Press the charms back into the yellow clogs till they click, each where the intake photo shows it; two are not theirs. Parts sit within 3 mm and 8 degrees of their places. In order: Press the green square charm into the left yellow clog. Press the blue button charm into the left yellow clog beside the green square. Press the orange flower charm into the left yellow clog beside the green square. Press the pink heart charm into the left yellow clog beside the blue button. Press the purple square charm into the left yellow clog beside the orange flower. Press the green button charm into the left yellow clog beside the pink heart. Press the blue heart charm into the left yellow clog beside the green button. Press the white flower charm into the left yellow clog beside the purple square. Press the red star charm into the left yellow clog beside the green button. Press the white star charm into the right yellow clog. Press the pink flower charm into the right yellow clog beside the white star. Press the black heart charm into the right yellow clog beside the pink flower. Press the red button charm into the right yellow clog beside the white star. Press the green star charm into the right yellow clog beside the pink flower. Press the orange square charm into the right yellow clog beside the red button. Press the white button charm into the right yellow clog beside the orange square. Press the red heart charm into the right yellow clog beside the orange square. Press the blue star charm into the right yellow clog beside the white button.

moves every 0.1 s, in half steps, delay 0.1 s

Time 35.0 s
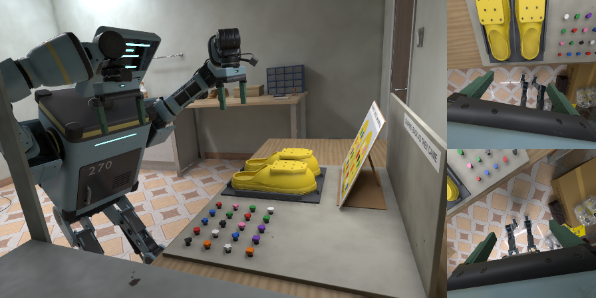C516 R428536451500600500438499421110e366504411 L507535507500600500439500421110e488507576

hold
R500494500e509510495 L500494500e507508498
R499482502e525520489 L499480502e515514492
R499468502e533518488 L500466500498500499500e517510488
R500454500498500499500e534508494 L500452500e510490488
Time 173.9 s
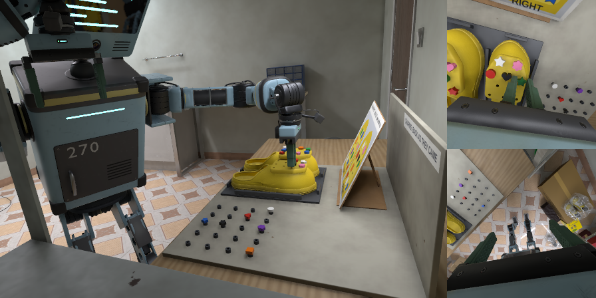C516 R422511404500600500422500437110e358490378 L547581470500600500462500407019e518530541

L500508500
hold
L500502500
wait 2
L500510500
L500518500
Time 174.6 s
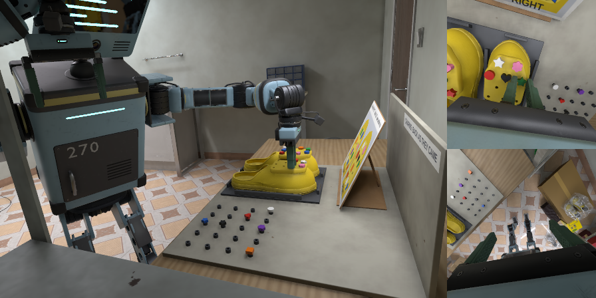C516 R422511404500600500422500437110e358490378 L547582470500600500462500407019e518531541

L500526500
L500532500
L499532502
hold
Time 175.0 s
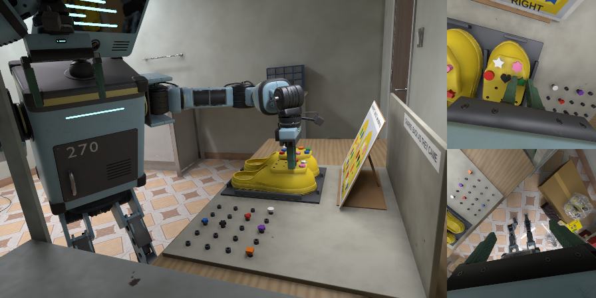C516 R422511404500600500422500437110e358490378 L548582470501600499462499407019e518531541

hold
L496514502
L496502502
L499498502
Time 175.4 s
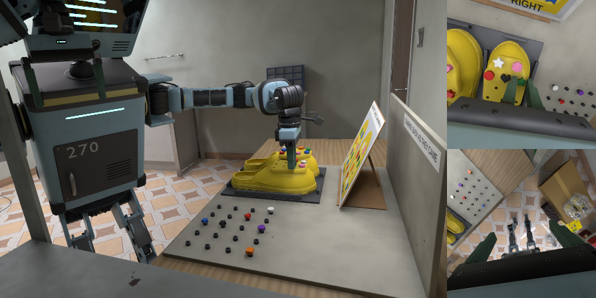C516 R422512404500600500422500437110e358490378 L547582470500600500462500407019e518531541

L499496502502500501510
L499496502500500500504
L500498500500500500500
L500498500
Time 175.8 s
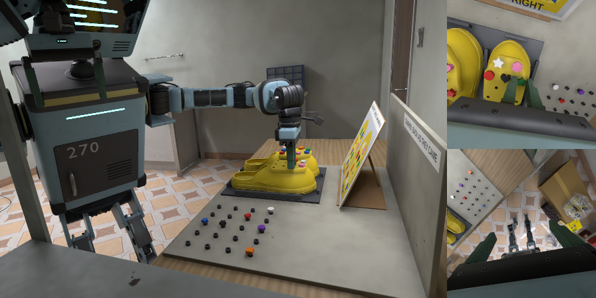C516 R422511404500600500422500437110e358490378 L547582470500600500462500407019e518531541

hold
hold
hold
L500490500
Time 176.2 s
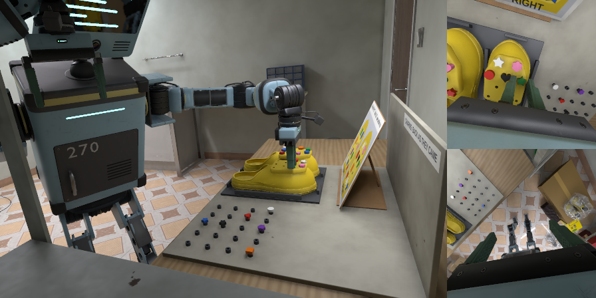C516 R422511404500600500422500437110e358490378 L547582470500600500462500407023e518531541

L498480496
L485478474
L471486450500500500509
L459498427
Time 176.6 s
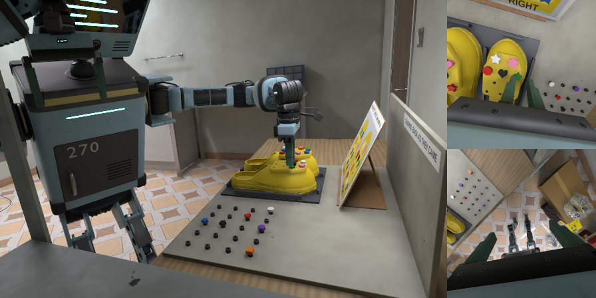C516 R422511404500600500422500437110e358490378 L545578467500600500462500407023e518530539

L454510415e502502432
L448518410
L448520410
L448522410
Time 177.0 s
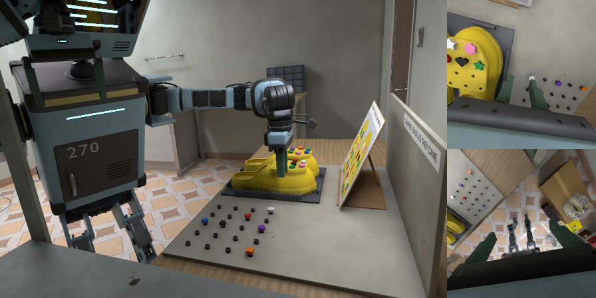C516 R422511404500600500422500437110e358490378 L535580448500600500462500407032e519531525

L449524411
L449526411
L451528412
L451530412
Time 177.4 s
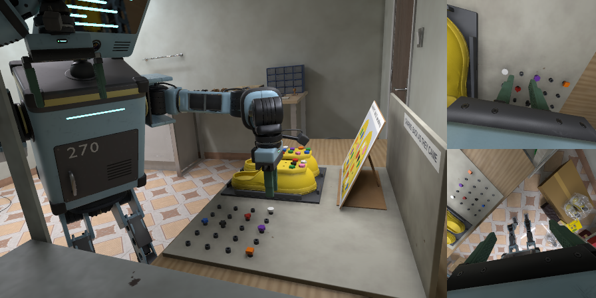C516 R422511404500600500422500437110e358490378 L523586427500600500462500407032e514534503

L451530412
L451530412499500502500
L451532415
L456534425500500500500
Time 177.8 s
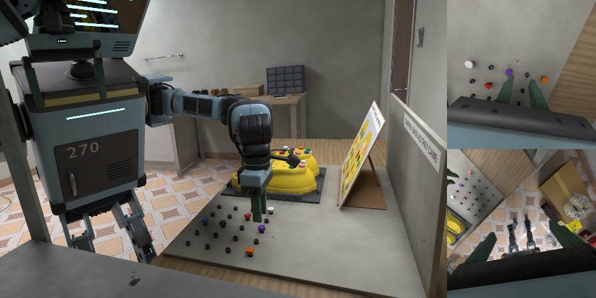C516 R422511404500600500422500437110e358490378 L513593408500600500462500407032e504537484

L464530437
L476524457
L486518476
L496510492
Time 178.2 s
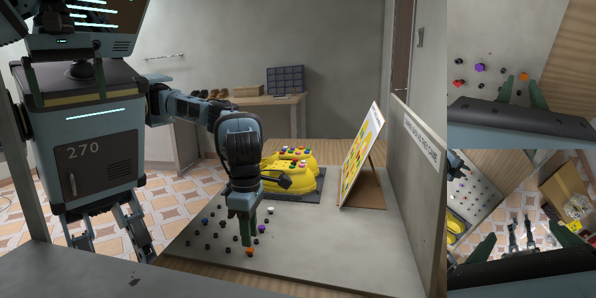C516 R422511404500600500422500437110e358490378 L507598398500600500462500407032e495539474

hold
L500500500
hold
hold
hold
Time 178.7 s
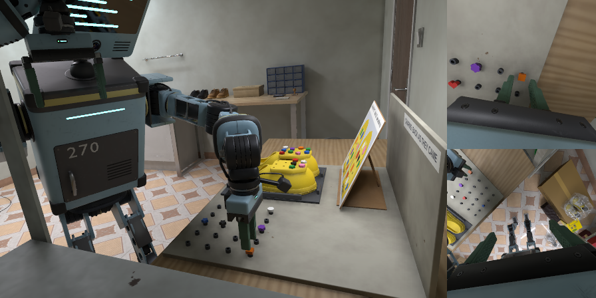C516 R422511404500600500422500437110e358490378 L507599397500600500462500407032e495539473

L501510498
L500520497
L498522499
L500518500
L502512501
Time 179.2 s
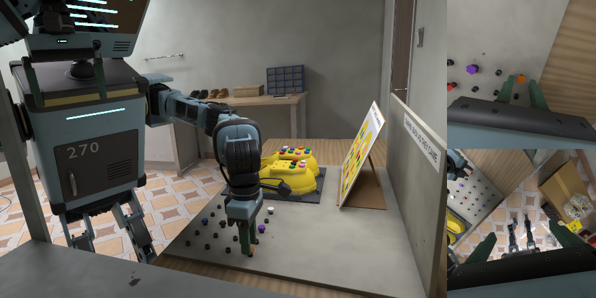C516 R422511404500600500422500437110e358490378 L507602397500600500462500407032e494540473

L500508500
hold
L500500500500500500468
hold
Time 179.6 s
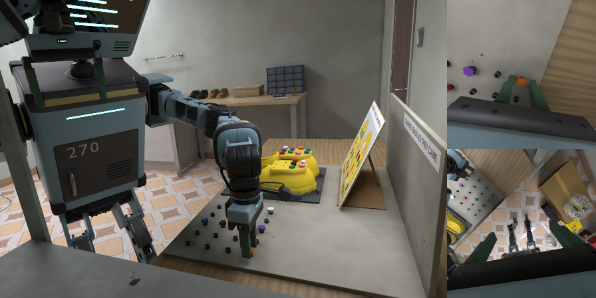C516 R422511404500600500422500437110e358490378 L507604397500600500462500407032e494541473

hold
hold
hold
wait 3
L500490500
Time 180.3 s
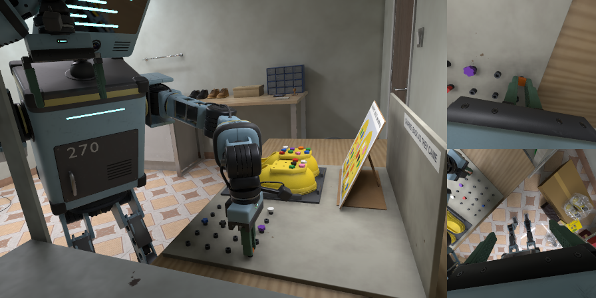C516 R422511404500600500422500437110e358490378 L507603397500600500462500407015e494541473

L502476504
L511462522
L520454545
L532452568
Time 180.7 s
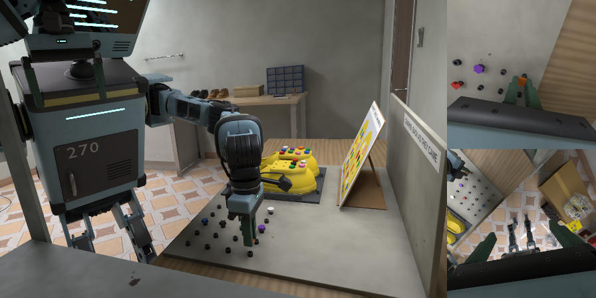C516 R422511403500600500422500437110e358490378 L509596402500600500462500407015e500538478

L537456583
L541462591
L543464593
L543466593
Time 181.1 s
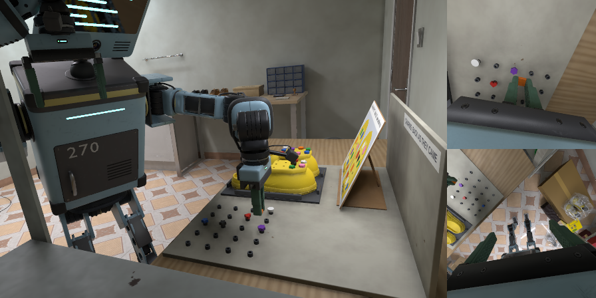C516 R422511404500600500422500437110e358490378 L517588421500600500462500407015e512535498

L541470594
L541474594
L543474595
L544474594500500500500
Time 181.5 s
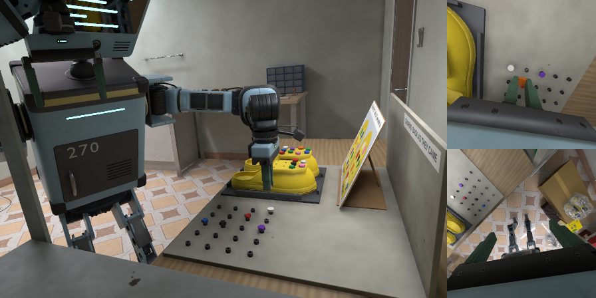C516 R422511404500600500422500437110e358490378 L525582439500600500462500407015e517533512

L544476594
L543478595
L543480595e498482587
L543482595501500498500
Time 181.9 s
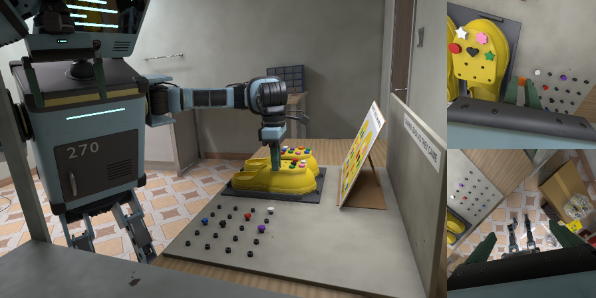C516 R422511404500600500422500437110e358490378 L536577462500600500462499407015e518529537

L543484593
L538488586
L534494572
L523500550
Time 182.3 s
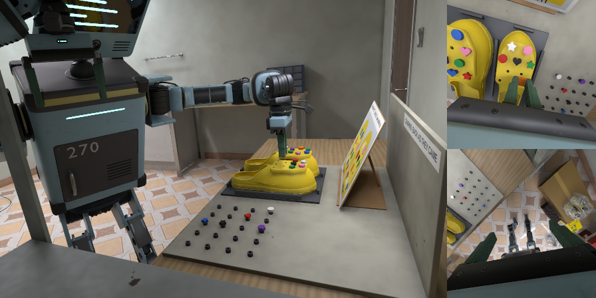C516 R422511404500600500422500437110e358490378 L543574480500600500462500407015e516527551

L514504530
L507504514
hold
hold
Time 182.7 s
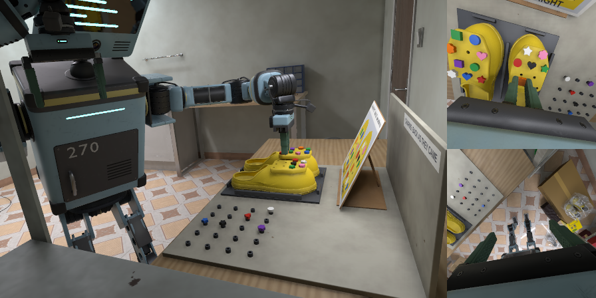C516 R422511404500600500422500437110e358490378 L545575484500600500462500407015e515527555

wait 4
L500512500
L500524500
L499528502
L500524500
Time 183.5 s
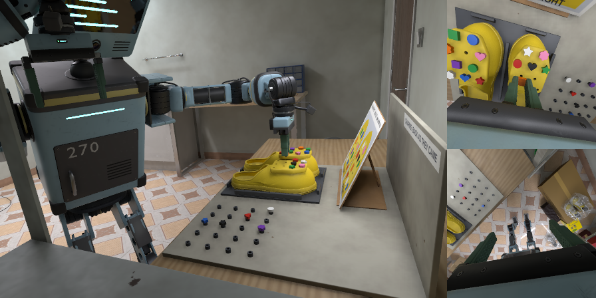C516 R422511404500600500422500437110e358490378 L545578484500600500462500407015e515528555

L500518500
L500514500
L500510500
L500508500
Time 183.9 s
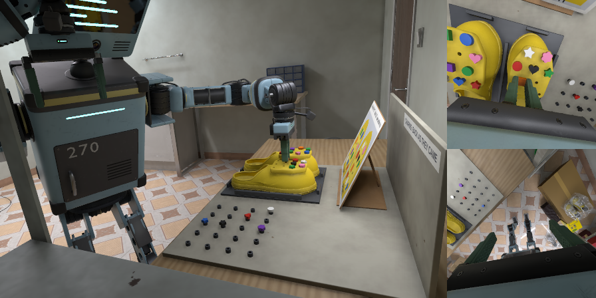C516 R422511404500600500422500437110e358490378 L545581484500600500462500407015e515529555

hold
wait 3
L500510500
L500518500
L500526500
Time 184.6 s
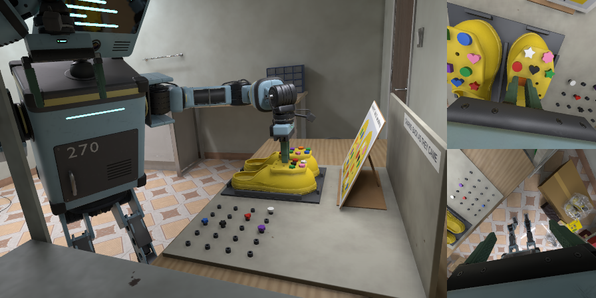C516 R422511404500600500422500437110e358490378 L545582484500600500462500407015e515529555

L500532500
L501532498
hold
hold
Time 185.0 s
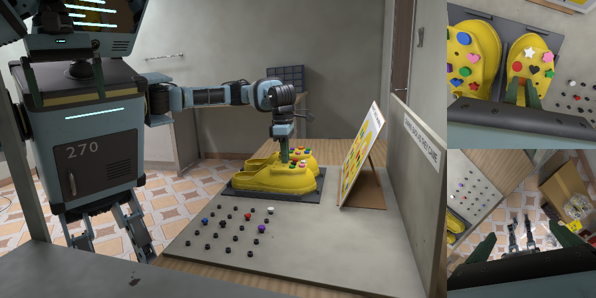C516 R422511404500600500422500437110e358490378 L545582484501600499462500407015e515529555

L502516501
L502502501
L500498500
L500498500500500500510
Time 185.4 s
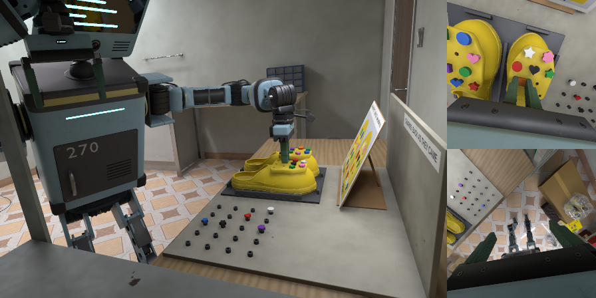C516 R422512403500600500422500437110e358490378 L545582484500600500462500407015e515530555

L500498500500500500503
L500496500
L501486498
L498476496
